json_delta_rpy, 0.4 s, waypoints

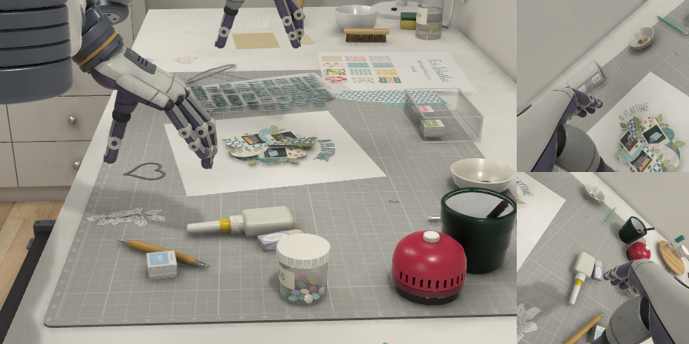R 424 -81 867, 0 0 -100, 100 0 0, 96, tips 15 -12 123, 21 106 124, 4 106 125, -13 107 122, -27 103 103. L 556 239 924, 0 0 -100, -100 0 0, 96, tips 15 12 123, 21 -106 124, 4 -106 125, -13 -107 122, -28 -104 102. Camera 525 -983 1239, 2 91 -40, 100 -3 -1

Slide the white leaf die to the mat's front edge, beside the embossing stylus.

{"done": true}
